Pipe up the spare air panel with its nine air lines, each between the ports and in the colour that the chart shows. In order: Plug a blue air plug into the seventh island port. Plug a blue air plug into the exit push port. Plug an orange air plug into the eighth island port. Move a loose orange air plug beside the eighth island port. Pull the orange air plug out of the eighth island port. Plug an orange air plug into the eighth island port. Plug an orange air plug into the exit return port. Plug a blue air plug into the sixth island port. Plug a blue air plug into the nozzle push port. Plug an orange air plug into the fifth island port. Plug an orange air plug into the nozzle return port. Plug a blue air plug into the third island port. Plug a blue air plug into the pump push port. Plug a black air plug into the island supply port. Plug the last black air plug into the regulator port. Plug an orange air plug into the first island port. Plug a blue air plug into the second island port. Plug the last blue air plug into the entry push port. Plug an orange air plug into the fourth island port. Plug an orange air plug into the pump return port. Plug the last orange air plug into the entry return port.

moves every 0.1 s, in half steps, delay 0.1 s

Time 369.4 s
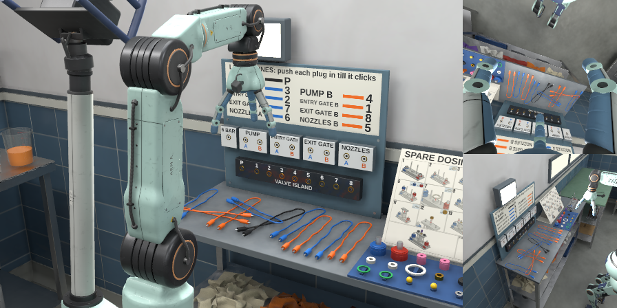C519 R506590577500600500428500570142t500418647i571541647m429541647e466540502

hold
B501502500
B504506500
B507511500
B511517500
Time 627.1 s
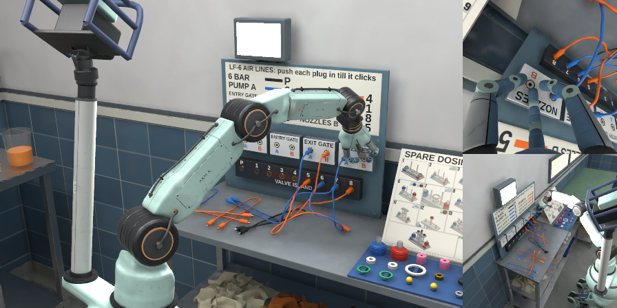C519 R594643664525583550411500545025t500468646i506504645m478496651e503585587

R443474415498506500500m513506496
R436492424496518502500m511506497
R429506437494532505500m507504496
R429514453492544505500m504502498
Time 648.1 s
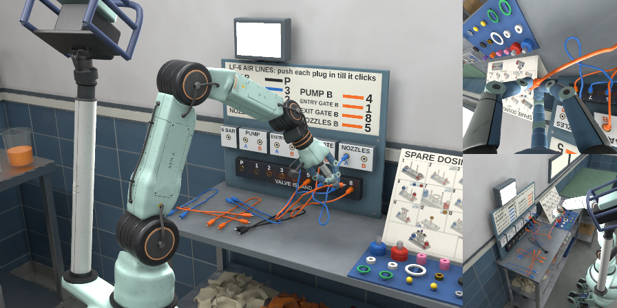C519 R570647626555583512478501598004t500479645i503503646m494501647e471562572

R523486528500452500500
R519492526500452500500t500523488i470482471m535483468
R517496526500452500500i471482472m534483469
R517496526500450500500t500521489i472483474m533483471
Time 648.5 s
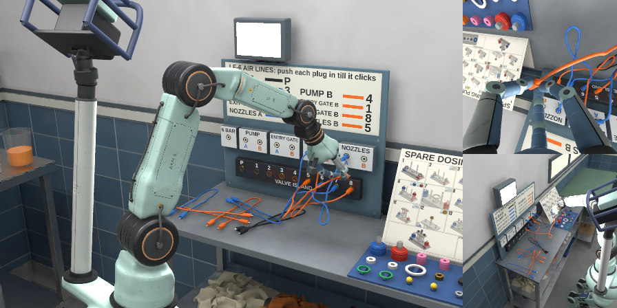C519 R574645632549583528450500586004t500479645i503503646m494501647e474563572

R517498530500448500500
R520498542500446500500
R530500555500446500500
R544504572500462500500t500525487i469481469m536482466
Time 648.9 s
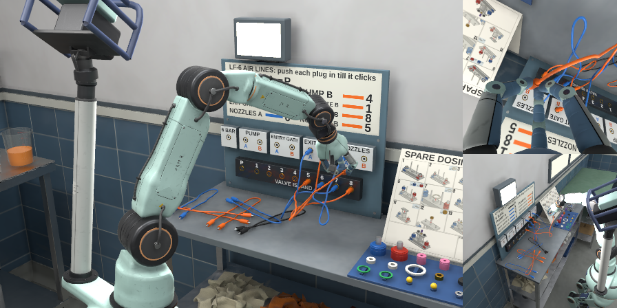C519 R578644640534583544421500561004t500479645i503503646m494501647e481566574

R553508585500482500500t500528484i466479464m539480460
R555512589t500530482i464478459m541479455
R550512579
R536508555
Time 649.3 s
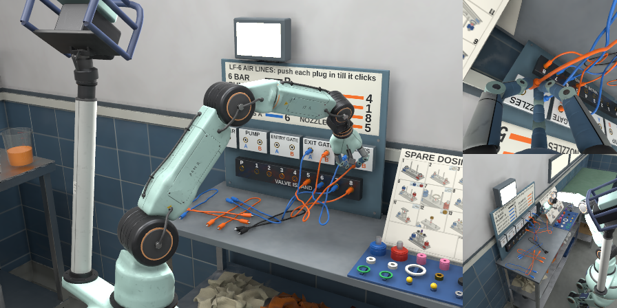C519 R590646660528583548413500550004t500480645i503502646m494501647e500582586

R519504532i464478459
R507500513t500528484i465479463m540480459
Rt500523488i470482471m535483468
Rt500521489i472483474m533484471
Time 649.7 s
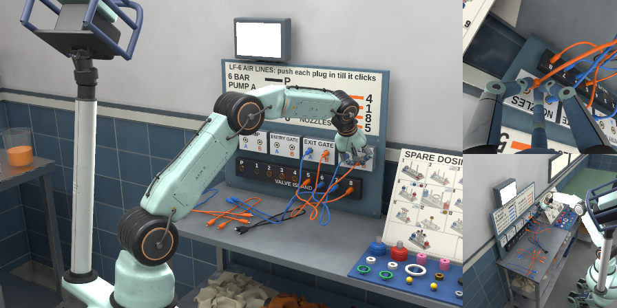C519 R593646664528583548413500550004t500480645i503503646m494501647e502586589

hold
R500500500500498500500
R506498503500494500500
R511496507498490502500
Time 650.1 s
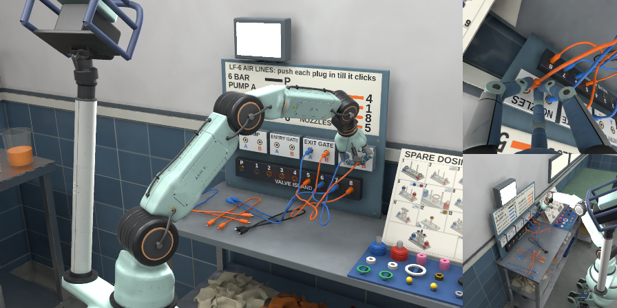C519 R593646664527583549412501548004t500479645i503503646m494501647e503587589

R511498511
R509500511
R507500511
R505500510
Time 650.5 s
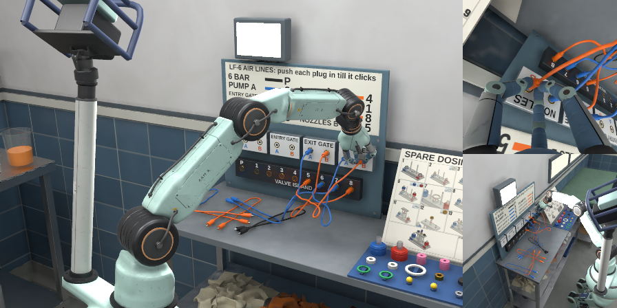C519 R595646667525583549411500546000t500487641i503498645m494496646e506591590

R505502510t500510495i475490480m529491478
R505502508t500513493i471488475m532489473
Rt500494505i500504502m503506500
R502500502t500495505
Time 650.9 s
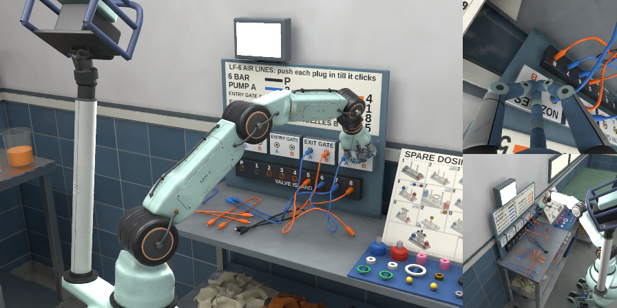C519 R596646668525583549411500546001t500487642i504498645m493497646e507593591

Rt500496504
Rt500501502
Rt500504500m504501499
Rt500505500
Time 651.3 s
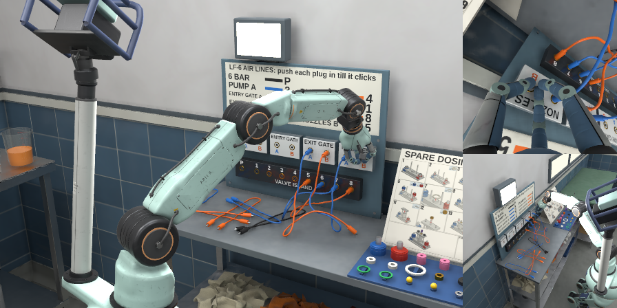C519 R597646668525583549411500546003t500485647i506502648m493502648e508593592

Rt500505500
Rt500488501i499501498m500502499
Rt500483500
Rt500483500i499501498
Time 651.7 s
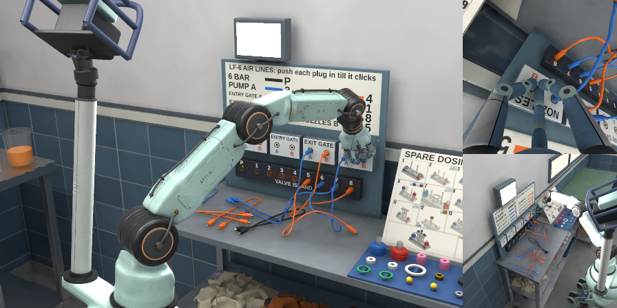C519 R597646668525583549411500546008t500478647i506503647m492503648e508593592

Rt500490499m501501499
hold
Rt500498500
hold
hold
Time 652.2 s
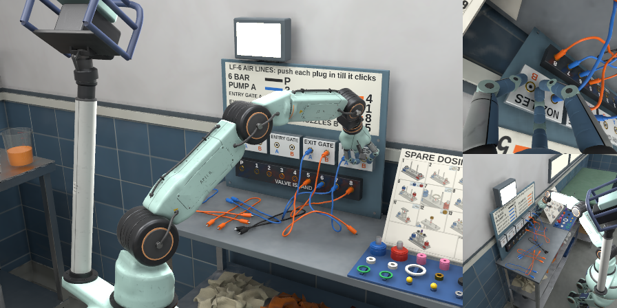C519 R597646668525583549411500546016t500468647i506503646m492504647e508593592

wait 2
R493500487498502500500
R485500471496506502500
R475502454492516505500
R472506443487528509500
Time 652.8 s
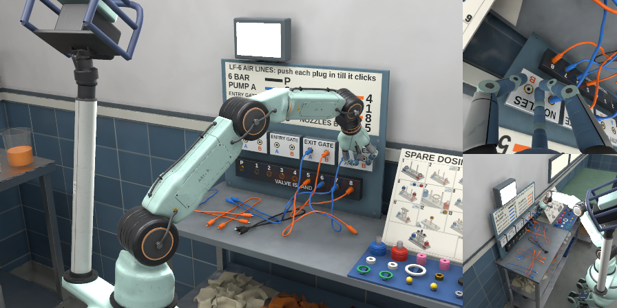C519 R594647662527585545414500551016t500468647i506503646m492504647e504587589

R476514446483540514500
R486524457480548516500
R491532469480554520500
R493538473480558522500
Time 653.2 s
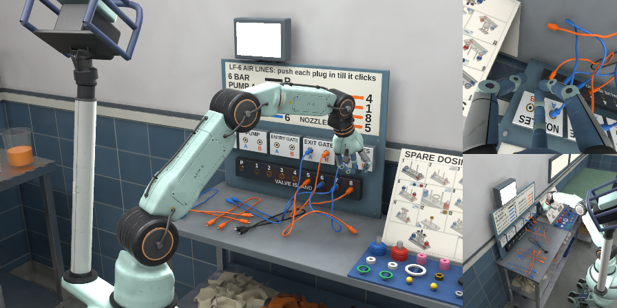C519 R590651652527593524436499577016t500468647i506503646m492504647e501585589

R496546478483560526500
R498552484485562528500
R499560490489560527500
R499570492493560527500
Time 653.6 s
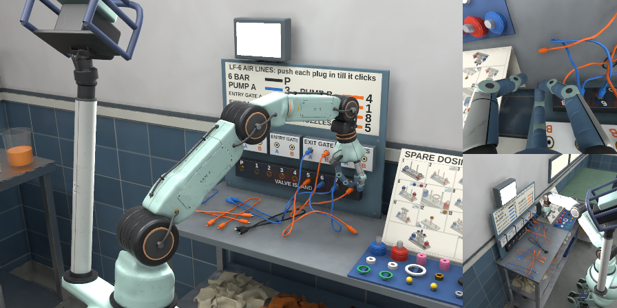C519 R589661648516598505471500596016t500468647i506503646m492504647e506594594

R501578494496556524500
R504582496500550522500
R502584502502540516500
R500578504501530510500
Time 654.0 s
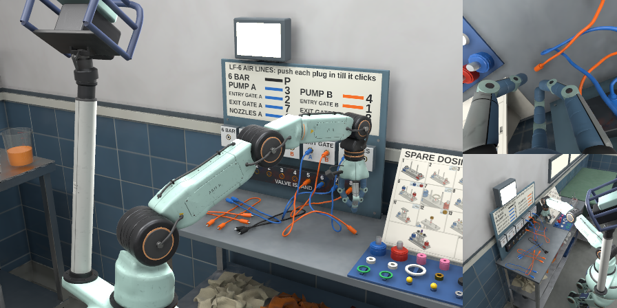C519 R589680647498600500514500599016t500468647i506503646m492504647e517615599

R499556506500518504500
R499536506
R498516504502502500500
R500504500
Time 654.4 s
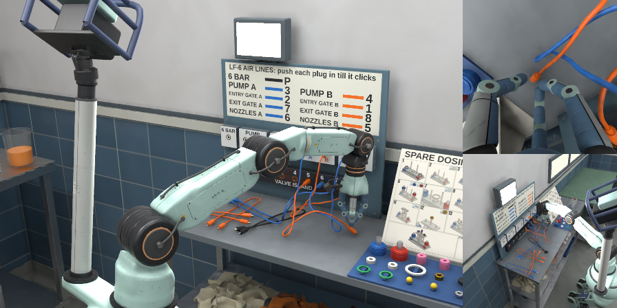C519 R588689648496600500522500598016t500468647i506503646m492504647e519619600

hold
hold
R501512506
R499522510
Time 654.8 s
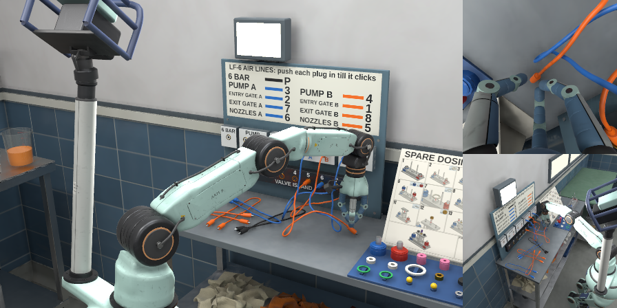C519 R589690648497600501522500598016t500468647i506503646m492504647e519620600

R499524506
R498522502
R500518500
R500512500
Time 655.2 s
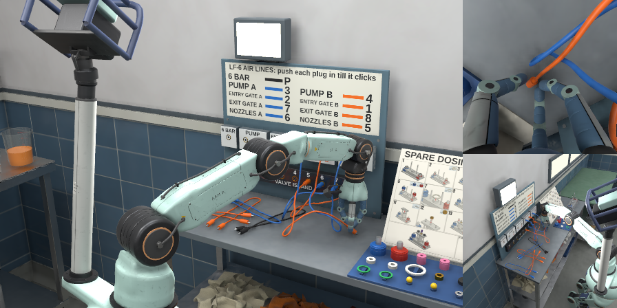C519 R588694649496600501522500598016t500468647i506503646m492504647e519621601

R500506500
hold
hold
hold
R500500498t500506500i497499501m504498500
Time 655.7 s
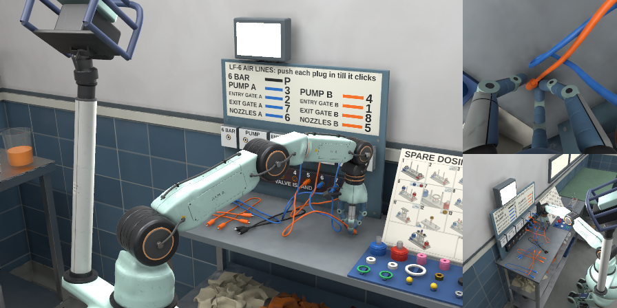C519 R588695649497600501522500598016t500468647i506503646m492504647e519622601

hold
R500498496t500506500
R498500496t500506500
R498500496t500506500
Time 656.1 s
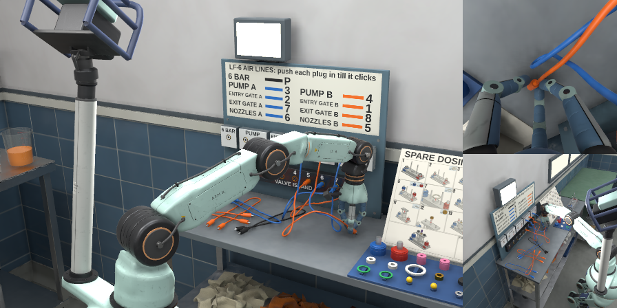C519 R588695648496600501522500598010t500475647i506503648m493503648e519620600

R500500498t500501500i496498498m505498498
Rt500513494i480489486m521489486
Rt500526485i466481469m535481468
Rt500534478i460478454m541477454
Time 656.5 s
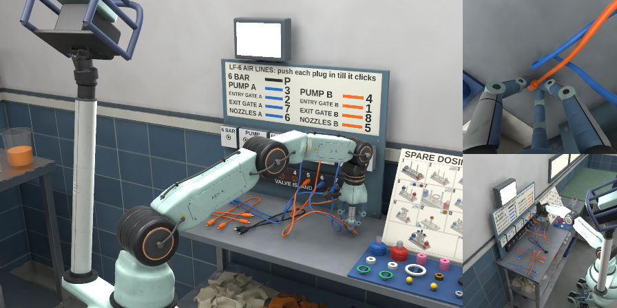C519 R588695648497600501522500598007t500477647i505502647m494502648e519620600

Ri460478455
Rt500532480m541478455
hold
hold
R500486500498500498500
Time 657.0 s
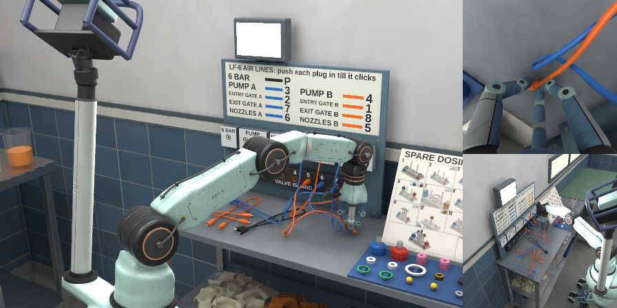C519 R588695648497600501522500598005t500479645i504502647m495502647e519620600

R500468498499500494500
R498448496500494480500
R495432492501486466500
R491420491501476456500
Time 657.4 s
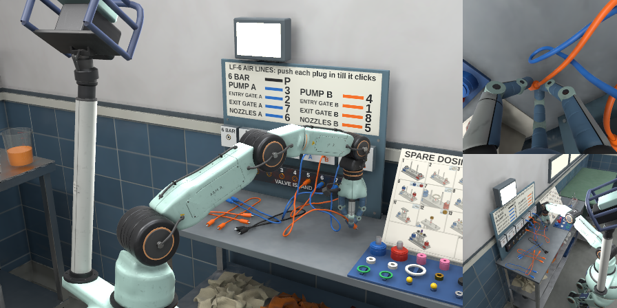C519 R588689648503600501521499598005t500479645i504502647m495502647e516612599

R491416491501466454500
R491416491500456458500
R491418493498446462500
R493428495499444472500
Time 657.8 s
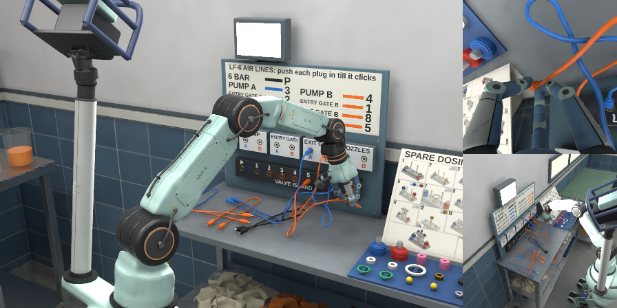C519 R587671646535594507495495600005t500479645i504502647m495502647e500586593

R496438498502446480500
R496448502505448487500
R499454506505448489500
R501458508505450491500
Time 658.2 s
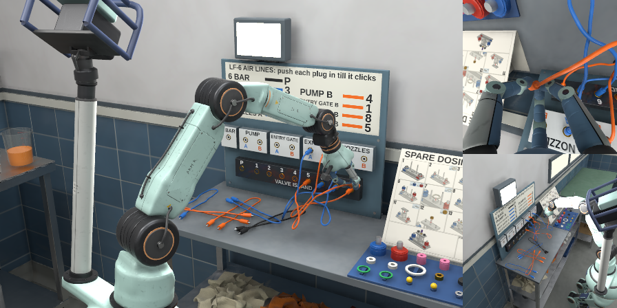C519 R586656646544586527451497587005t500479645i504502647m495502647e491575583

R501462514507450489500
R507468527509452487500
R516474541513454487500
R526486556513464489500
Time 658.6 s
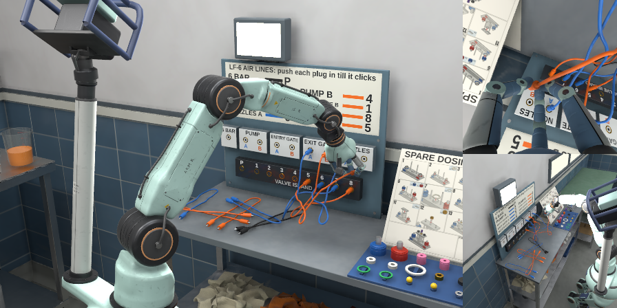C519 R587648651537580547423499564005t500479645i504502647m495502647e493575581

R535492563511474489500
R527500549505486493500
R517506528
R507504511
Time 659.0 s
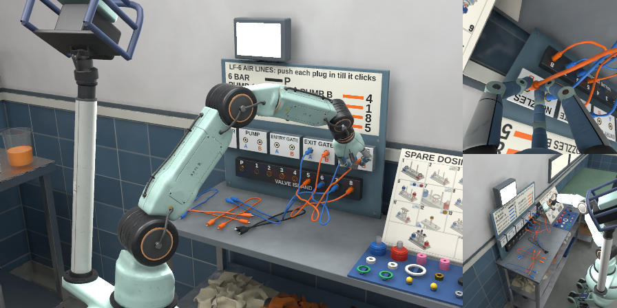C519 R593646663534575557413500550005t500479645i504502647m495502647e499581585

R502502502
hold
hold
hold
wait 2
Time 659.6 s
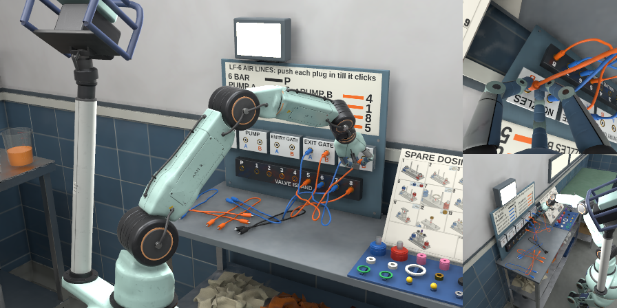C519 R593647664534575558414500550005t500479645i504502647m495502647e500582585

R505502508502498500500
R512502515
R512502515
R507502513
